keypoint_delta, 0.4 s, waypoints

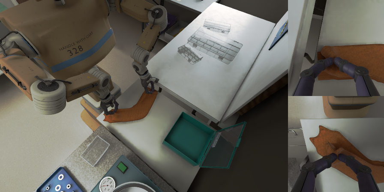R -183 790 365, 7 99 -7, 68 0 74, 0, tips 0 -6 146, 0 10 146. L 51 789 509, 30 94 -15, -45 0 -89, 0, tips 0 3 146, 0 -12 146. Base. Camera 842, 0 86 52, 100 0 0

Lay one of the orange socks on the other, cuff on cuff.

R489527518498500502498500503t500527482i500460473 L488526515496502504496502504t500474482i500541473
